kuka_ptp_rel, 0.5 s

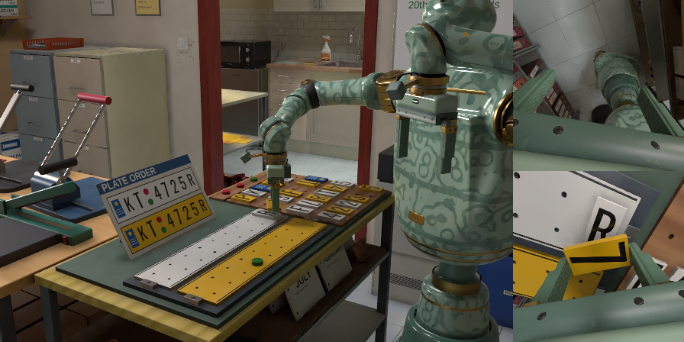R joints 77 72 -89 118 -130 92 41, 382 -342 77, 0 1 -100, -37 -93 -1, 75. L joints 139 59 -107 119 160 -121 100, 365 266 357, 0 0 -100, 0 -100 0, 110. Torso joints 372. Base. Camera 1031 1072 629, -37 -89 -28, -92 39 -1

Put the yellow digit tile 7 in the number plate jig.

R: PTP_REL {A1 5.25, A2 -24.75, A3 -3.55, A4 -11.72, A5 -0.52, A6 3.34, A7 -26.90}
R: GRIP(65.0)
